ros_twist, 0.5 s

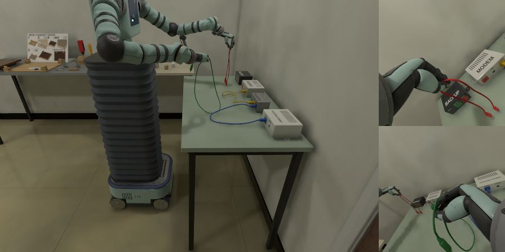R 426 -160 1102, 5 95 -31, 99 -10 -14, 7, tips 12 28 104, 20 48 105, 6 48 106. L 640 285 1078, 22 -2 -97, -97 5 -22, 0, tips 13 -36 104, 20 -40 105, 5 -39 105. Base. Camera 380 -1266 1343, -1 87 -50, 100 2 0

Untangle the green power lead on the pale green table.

right_twist: {linear: {x: 0.006, y: 0.028, z: -0.049}, angular: {x: -0.04, y: 0.01, z: -0.13}}
right_gripper: {position: 0.000}
right_thumb: {thumb_x: 0.000, thumb_y: 0.000, thumb_z: 0.000}
right_index: {index_x: 0.000, index_y: 0.000, index_z: 0.000}
right_middle: {middle_x: 0.000, middle_y: 0.000, middle_z: 0.000}
left_twist: {linear: {x: -0.013, y: 0.034, z: -0.048}, angular: {x: 0.01, y: 0.05, z: 0.06}}
left_gripper: {position: 0.000}
left_thumb: {thumb_x: 0.000, thumb_y: 0.000, thumb_z: 0.000}
left_index: {index_x: 0.000, index_y: 0.000, index_z: 0.000}
left_middle: {middle_x: 0.000, middle_y: 0.000, middle_z: 0.000}
cmd_vel: {linear: {x: 0.000, y: 0.000}, angular: {z: 0.000}}
